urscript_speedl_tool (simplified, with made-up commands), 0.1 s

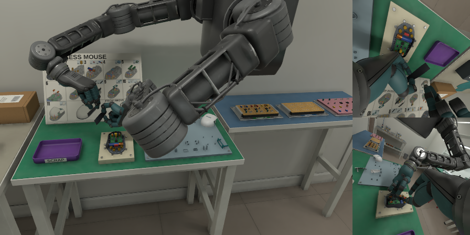R -270 420 785, 24 97 4, 92 -22 -33, 3, tips 15 34 125, 16 59 126, 6 43 74, -10 40 66. L -252 470 819, -93 7 35, -10 -99 -7, 4, tips 17 -32 107, 18 -59 107, 7 -43 70, -10 -41 61. Base. Camera 587, 2 50 87, 100 -5 0

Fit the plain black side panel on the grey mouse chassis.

right: speedl(in_tool([0.000, 0.000, 0.000, 0.00, 0.00, 0.00]), a=5)
right: rq_move(248)
right: set_thumb([0.000, 0.000, 0.000])
right: set_index([0.000, 0.000, 0.000])
right: set_middle([0.000, 0.000, 0.000])
right: set_ring([0.000, 0.000, 0.000])
left: speedl(in_tool([0.000, 0.000, 0.005, 0.00, 0.00, 0.00]), a=5)
left: rq_move(249)
left: set_thumb([0.000, 0.000, 0.000])
left: set_index([0.000, 0.000, 0.000])
left: set_middle([0.000, 0.000, 0.000])
left: set_ring([0.000, 0.000, 0.000])
set_base([0.000, 0.000, 0.00])
